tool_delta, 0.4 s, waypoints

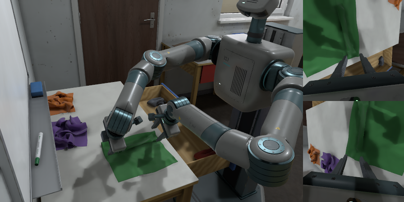R -143 640 744, -25 83 50, 36 56 -75, 50. L 56 640 842, -24 83 51, -36 -56 74, 50. Base. Camera 1469, 2 49 87, 100 -5 0

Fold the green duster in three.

R498493497461500500494 L499511500539500500494 B500500500
